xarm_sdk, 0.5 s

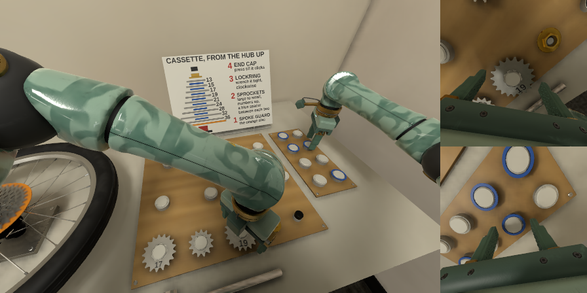R 573 -473 36, 1 1 -100, 86 -50 0, 60. L 335 -109 34, 1 1 -100, -87 -50 -1, 98. Base. Head -14 43. Camera 204 -21 443, 71 -18 -68, -25 -97 0
right.set_servo_cartesian([573.0, -472.5, 35.7, 180.0, -0.5, 59.8])
right.set_gripper_position(461)
left.set_servo_cartesian([335.4, -109.2, 33.9, -179.4, 0.2, -60.1])
left.set_gripper_position(755)
base.move(0.0, 0.0, 0.0)
head.move(-14.2, 43.0)

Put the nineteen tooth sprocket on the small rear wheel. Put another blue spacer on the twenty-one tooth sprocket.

right.set_servo_cartesian([572.5, -472.5, 25.9, 179.9, -0.6, 59.7])
right.set_gripper_position(243)
left.set_servo_cartesian([336.0, -109.1, 24.4, -179.6, 0.1, -60.1])
left.set_gripper_position(506)
base.move(0.0, -0.2, 0.0)
